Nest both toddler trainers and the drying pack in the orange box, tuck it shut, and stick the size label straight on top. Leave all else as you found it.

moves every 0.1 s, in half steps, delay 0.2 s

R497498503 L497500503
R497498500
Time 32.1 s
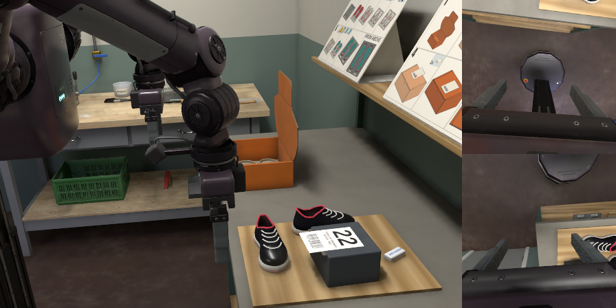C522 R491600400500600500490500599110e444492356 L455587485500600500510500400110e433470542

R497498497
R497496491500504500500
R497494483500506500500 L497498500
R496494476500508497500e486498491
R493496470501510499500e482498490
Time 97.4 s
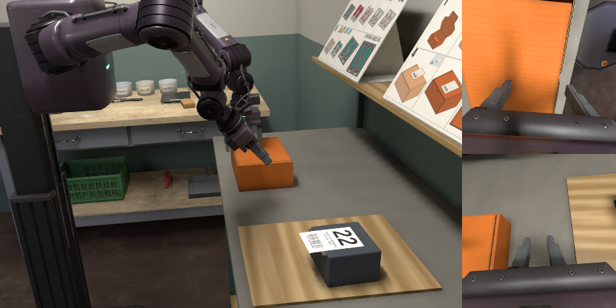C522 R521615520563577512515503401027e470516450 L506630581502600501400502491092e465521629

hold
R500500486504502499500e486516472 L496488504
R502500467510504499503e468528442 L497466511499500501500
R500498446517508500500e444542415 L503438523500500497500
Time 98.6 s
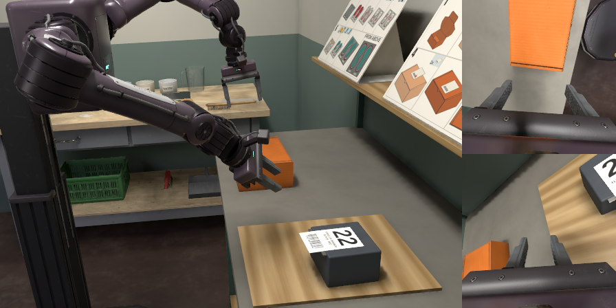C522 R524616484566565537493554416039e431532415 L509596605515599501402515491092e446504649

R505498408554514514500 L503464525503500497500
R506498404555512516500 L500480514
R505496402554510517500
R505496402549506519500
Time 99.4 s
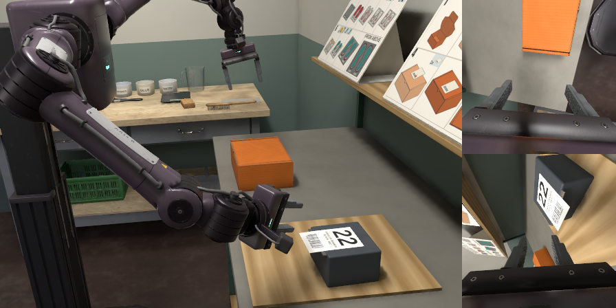C522 R528615441562539568462591482042e423535413 L510586613519598502402519492092e438501654

R499498467511500506500
R500496486
hold
R497496503
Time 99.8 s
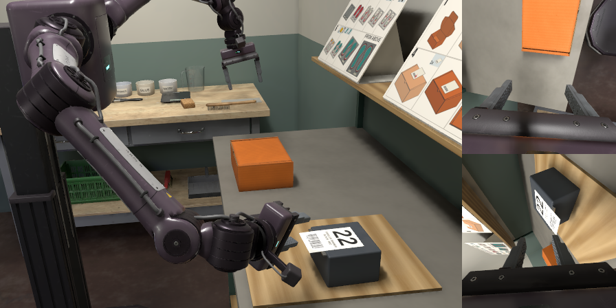C522 R528615430560535572456590493045e430542416 L510586613519598502402519492092e438501654

hold
hold
hold
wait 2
R496494504 L499500504
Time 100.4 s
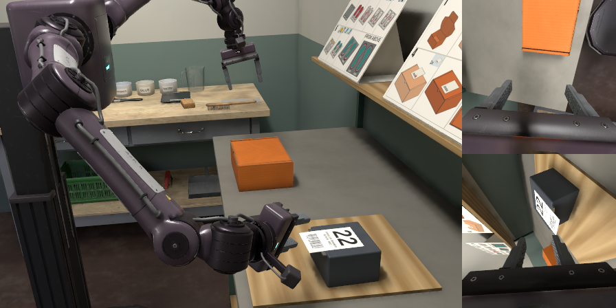C522 R528615430560534572457590493045e430543416 L510586613519598502402519492092e438501654

hold
L499500504
hold
hold
R503516509
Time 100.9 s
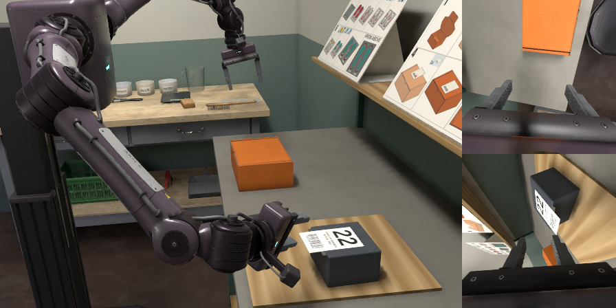C522 R528615430560534572457590493045e430542416 L511586614519598502402519492092e438501654

R507536516501500499500
R511554520
R514558523501500499500
R518538530
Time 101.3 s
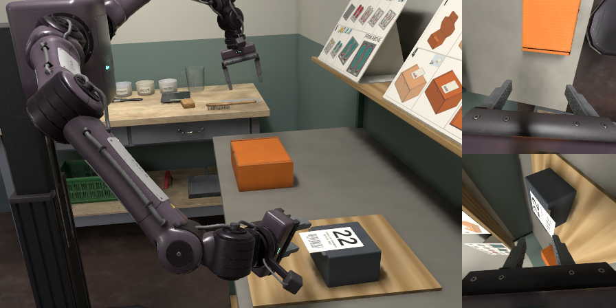C522 R529620432560534572457590493045e432546417 L511586614519598502402519492092e438501654

R521512533501502499500
R522496531
R518496527
R510496516
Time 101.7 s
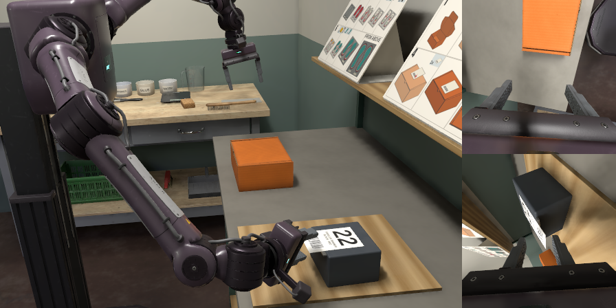C522 R534628438561532573458591495045e437555422 L511586614519598502402519492092e438501654

R501498507
hold
R497498503500500500460
R497496503500500500460
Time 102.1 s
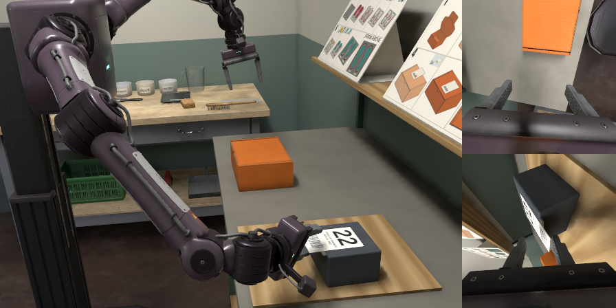C522 R537628441561532572458591495045e439555423 L511586614519598502402519492092e438501654

R497496503500500500460
hold
hold
R497498503500500500471
hold
